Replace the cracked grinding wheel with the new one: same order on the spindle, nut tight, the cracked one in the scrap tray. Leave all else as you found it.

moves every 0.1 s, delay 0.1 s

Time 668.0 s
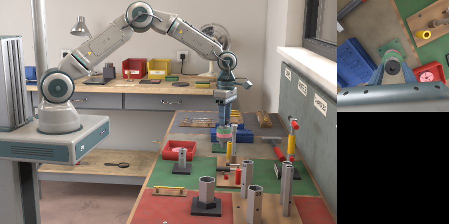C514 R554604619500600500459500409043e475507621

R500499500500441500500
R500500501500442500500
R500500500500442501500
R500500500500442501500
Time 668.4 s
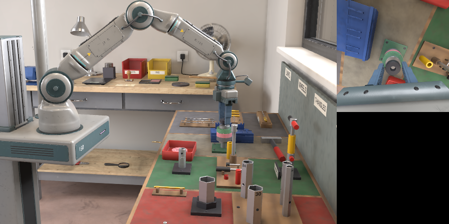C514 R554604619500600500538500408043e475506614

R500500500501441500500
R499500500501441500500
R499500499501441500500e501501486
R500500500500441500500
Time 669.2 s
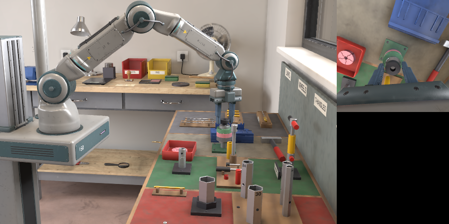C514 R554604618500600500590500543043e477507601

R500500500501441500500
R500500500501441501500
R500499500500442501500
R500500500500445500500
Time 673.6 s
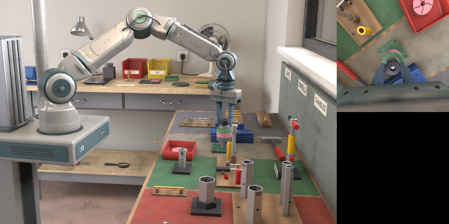C514 R554605619500600500434500575035e474514638

R499500499499559500500
R499500499499547501500
R499500499500525500500
hold
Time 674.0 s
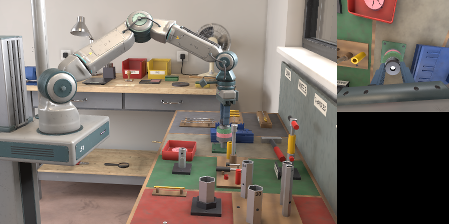C514 R554605619500600500499500600035e474517642

hold
R499500500500500501510
R499500500500500501508
hold
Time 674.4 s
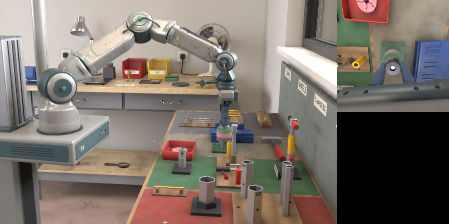C514 R554605619500600500501500600037e474517642

R500500500500499500500
R500500499500496500500
R500500499500477500500e500498498
R500500499500456500500
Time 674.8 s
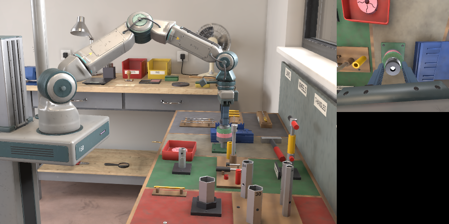C514 R554605619500600500499500600043e474517642

R500500500500444500500
R500500500500442500500
R500499500501441500500
R500500500501441500500
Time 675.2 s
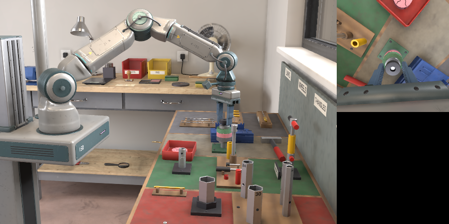C514 R554605619500600500437500578043e474514638

R500500500501441500500
R500500500500441500500
R500499500500442500500
R500499500500442500500
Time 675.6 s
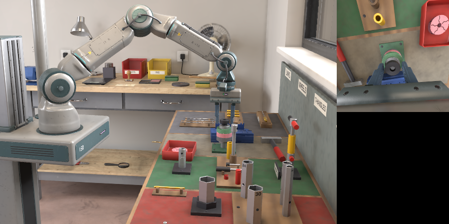C514 R554605619500600500400500507043e474510631

R500500500501441500500e501495486
R500500500501441500500
R500500500500442501500
R500500499500442500500
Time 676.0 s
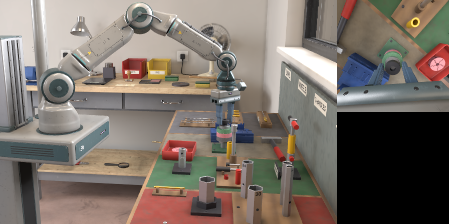C514 R554605619500600500434500425043e475508623

R500500500500441500500
R499500500500441500500
R500500500500441500500
R500500500501442501500
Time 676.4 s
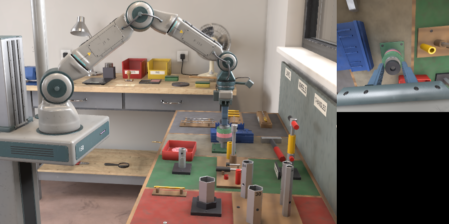C514 R554605619500600500499500400043e475506618

R500500499501442501500
R500500500500442500500
R500500500500441500500
R500500500500441500500
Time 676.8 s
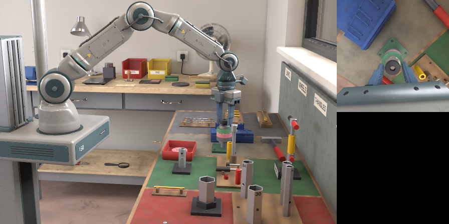C514 R554605618500600500571500430043e476506611

R500500500501441500500e502501486
R499500500501441500500
R499500500500442500500
R500500500500442500500
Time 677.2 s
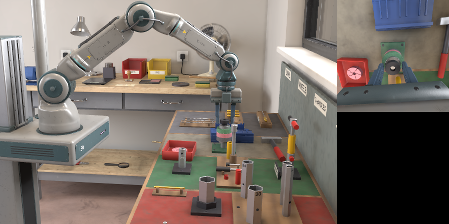C514 R554605619500600500600500504043e476506605

R500500500500441500500
R500499500500441500500
R500499500500442500500
R500500500501442501500
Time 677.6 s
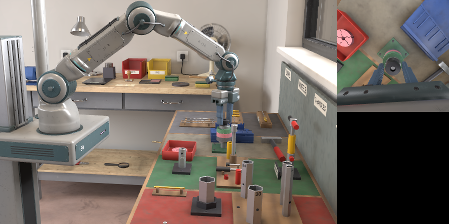C514 R554605618500600500566500575043e477507598

R500501500501441501500
R500500500501445500500
R500499500500464500500
R500500500500485500500
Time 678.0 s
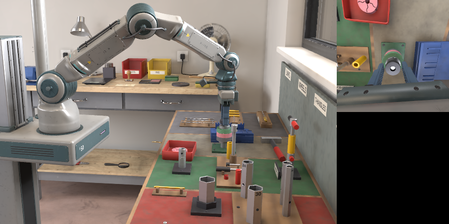C514 R554605618500600500492500600043e478510591

hold
hold
hold
R500500500500500500460
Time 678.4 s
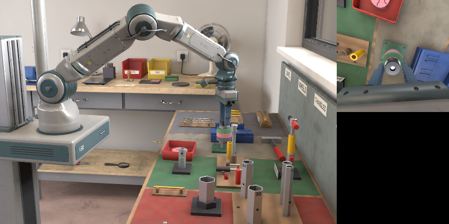C514 R554605618500600500479500598043e479510590

R500500500500500500460
R499500500500500500466
hold
R499500500500513500500
R499500500500535500500
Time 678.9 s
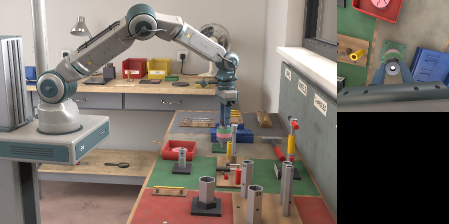C514 R554605618500600500480500598034e479510590

R499500500499553500500
R499500500499559500500
R499500500499560500500
R499500500499561500500
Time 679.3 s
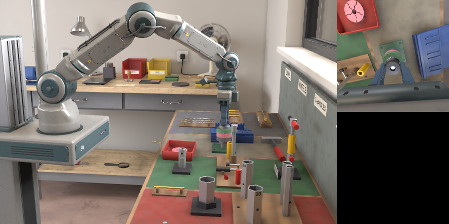C514 R554605618500600500538500592034e478509595

R499500500499561500500e497495522
R499500500499560500500
R499500500499560500500
R499500500499560500500
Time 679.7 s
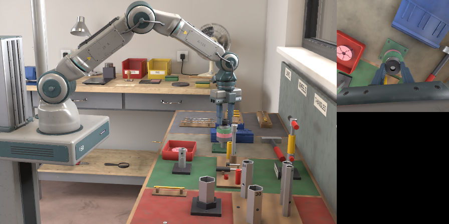C514 R554605618500600500594500534034e477506602

R499500500499561501500
R500500500500561501500
R500500500500560500500
R500500500500560500500
